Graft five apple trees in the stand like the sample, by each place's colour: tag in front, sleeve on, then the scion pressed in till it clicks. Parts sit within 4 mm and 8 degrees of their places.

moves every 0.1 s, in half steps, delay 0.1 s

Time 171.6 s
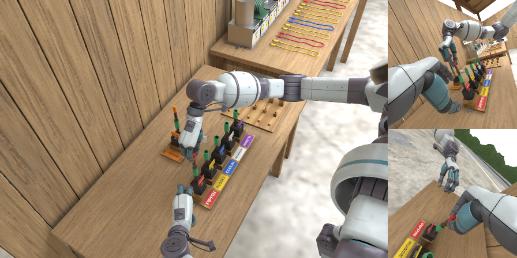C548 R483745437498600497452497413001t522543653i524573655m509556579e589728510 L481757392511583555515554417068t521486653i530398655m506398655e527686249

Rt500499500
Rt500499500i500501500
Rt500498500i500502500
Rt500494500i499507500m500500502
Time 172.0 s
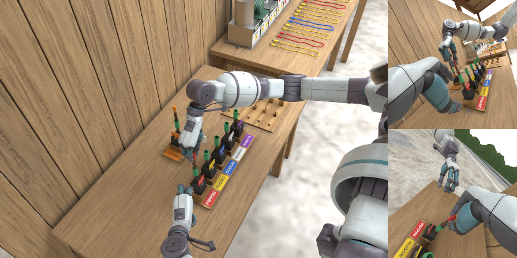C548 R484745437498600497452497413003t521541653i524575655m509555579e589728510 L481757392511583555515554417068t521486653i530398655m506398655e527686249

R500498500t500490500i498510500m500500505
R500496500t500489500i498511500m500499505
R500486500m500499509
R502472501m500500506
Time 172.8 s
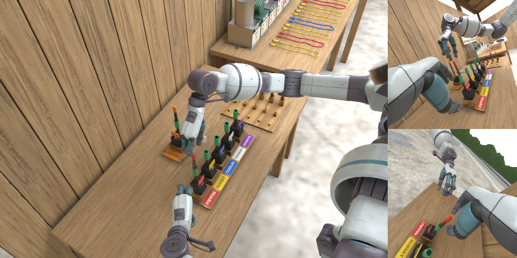C548 R487734441498600498452497413022t521529653i522588655m509554590e589724513 L481757392511582555515554417068t521486653i530398655m506398655e527686249

R582498597e590500563
R585500599
R583502598
R583504595502502497500
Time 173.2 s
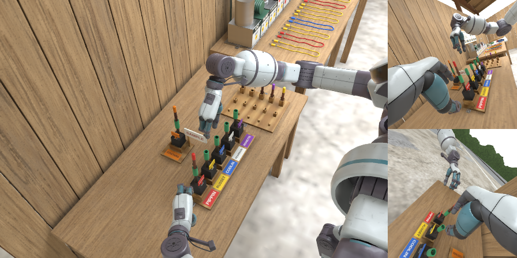C548 R504733461497600497451496413022t521528653i522588655m509554592e607724525 L481757392511583555515554417068t521486653i530398655m506398655e527686249

R583504595
R583504598
R583502598
R583502598
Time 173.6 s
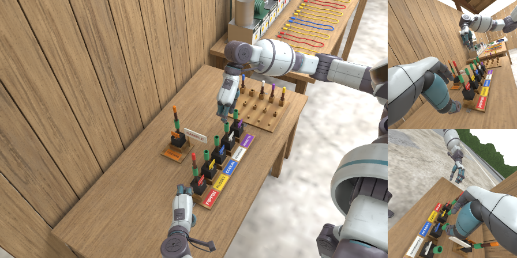C548 R524733484498600498451498413022t521528653i522588655m509554592e634723536 L481757392511582555515554417068t521486653i530398655m506398655e527687249

R583502598
R583502598e601470526
R583500598
R583500598
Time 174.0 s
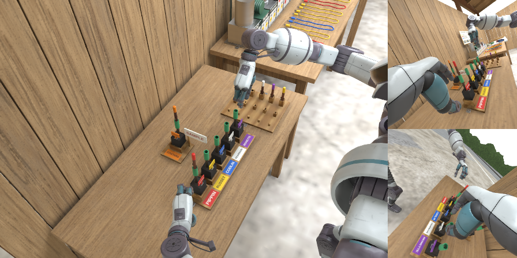C548 R539733502498600498451498413022t521528653i522588655m509554592e650719540 L481757392511582555515554417068t521486653i530398655m506398655e527687249

R583506595502502497500
R582512597
R578522594
R578534592
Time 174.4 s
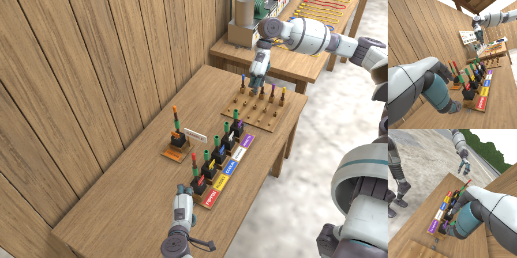C548 R557735522499600499450499413022t521528653i522588655m509554592e671713543 L481757392511582555515554417068t521486653i530398655m506398655e527687249

R578546589e578468498
R576552588
R573556585
R571558584502500497500
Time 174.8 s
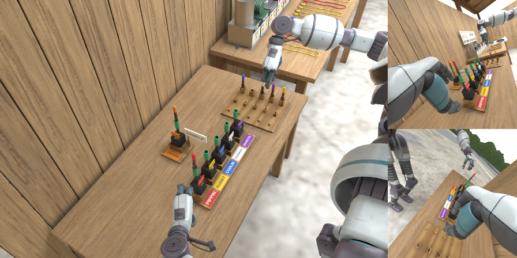C548 R573745541499600499450498414022t521528653i522588655m509554592e689707542 L481757392511583555515554417068t521486653i530398655m506398655e527686249

R571562584502502497500
R570562583
R566560577
R559560567
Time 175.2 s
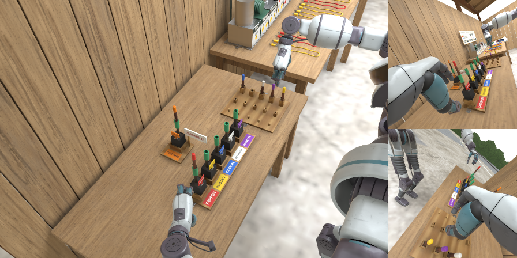C548 R590760561500600499449499414022t521528653i522588655m509554592e700703539 L481757392511583555515554417068t521486653i530398655m506398655e527686249

R541554548e511496496
R523544529
R510528513
R504520501
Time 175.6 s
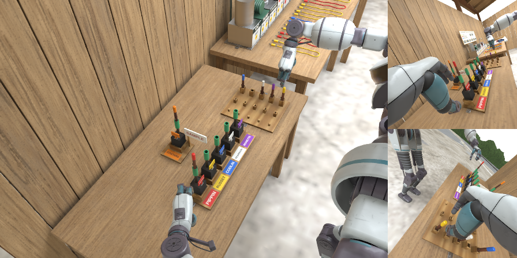C548 R597769568500600499449499414022t521528653i522588655m509554592e701703538 L481757392511583555515554417068t521486653i530398655m506398655e527687249

R498508499
R498504499
hold
hold
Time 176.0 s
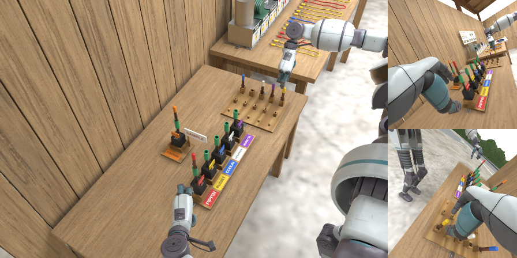C548 R597771568500600500449500414022t521528653i522588655m509554592e701703538 L481757392511583555515554417068t521486653i530398655m506398655e527686249

hold
R500512497t500503500i500497500
R501526496t500504500i500495500
R501536496
R500536500t500503500i501495500
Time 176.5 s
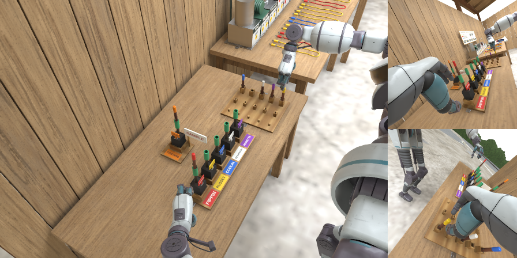C548 R597775567500600500449500414017t521532653i523584655m509554592e701705538 L481757392511583555515554417068t521486653i530398655m506398655e527686249

R500532500t500503500i501495500
R500526500t500503500i501495500
R500516500t500503500i500495500
R500510500t500503500i500495500
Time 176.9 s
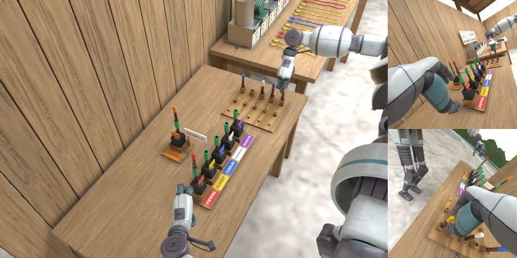C548 R597781567500600500449500414012t521534653i524579655m509554592e700707537 L481757392511583555515554417068t521486653i530398655m506398655e527686249

Rt500503500i500495500
Rt500504500i501495500
R500500500t500504500i501495500
Rt500504500i501495500
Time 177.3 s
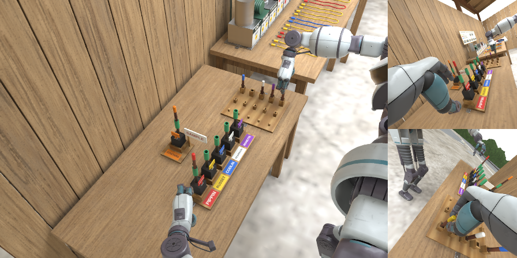C548 R597781567500600500449500414004t522539653i524573655m509554592e700708537 L481757392511583555515554417068t521486653i530398655m506398655e527686249

Rt500504500i501495500
Rt500502500i500498499
R500498500t500505498i500494497m500500498
R500490500t501509497i501491496m500499496
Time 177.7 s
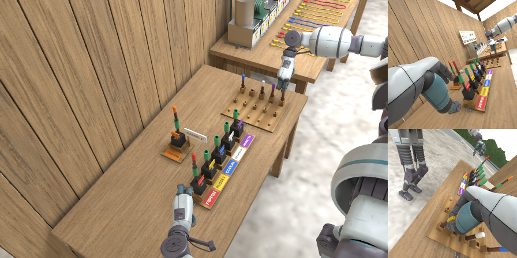C548 R597781567500600500449500414003t522540653i524571655m509554592e700708537 L481757392511583555515554417068t521486653i530398655m506398655e527686249

R500476500t501510497i502490497
R500464500m500500496
R500458500m500500496
R500452500m500500496
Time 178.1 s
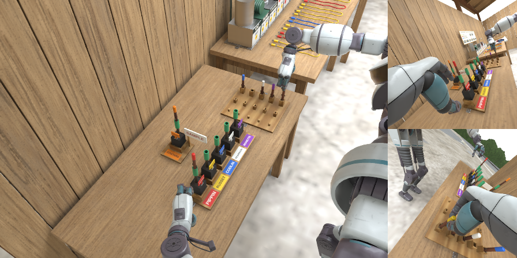C548 R597775567500600500449500414001t522540653i525570655m509554587e701705538 L481757392511583555515554417068t521486653i530398655m506398655e527686249

R497448498m500500496
R482440481
R462432460m500500496e491484508
R444428441
